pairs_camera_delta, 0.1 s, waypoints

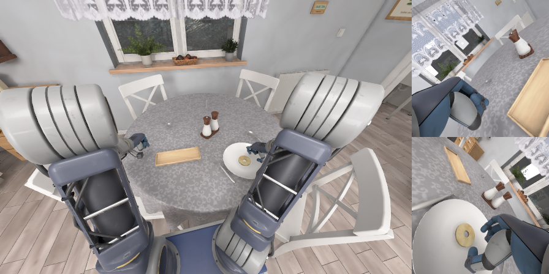R 241 102 693, -2 70 71, -60 -58 55, 23, tips 13 14 91, 13 64 92, 5 37 62, -8 33 55. L -291 41 682, 16 45 88, -7 89 -44, 0, tips 18 -37 67, 15 -39 104, 5 -37 63, -8 -34 55. Camera 631, 0 -72 -69

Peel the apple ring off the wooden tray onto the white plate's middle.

R: position x=+21 y=-10 z=-52 rotation rx=-0.5 ry=-0.3 rz=-0.3 grip=+1 thumb thumb_x=+0 thumb_y=+0 thumb_z=+0 index index_x=+1 index_y=+1 index_z=+0 middle middle_x=+0 middle_y=+0 middle_z=+0 ring ring_x=+0 ring_y=+0 ring_z=-1 | L: position x=+0 y=+0 z=+0 rotation rx=-0.6 ry=-0.2 rz=-0.2 thumb thumb_x=+1 thumb_y=+0 thumb_z=+0 index index_x=-1 index_y=-1 index_z=+1 middle middle_x=+0 middle_y=+0 middle_z=+0 ring ring_x=+0 ring_y=+0 ring_z=+1
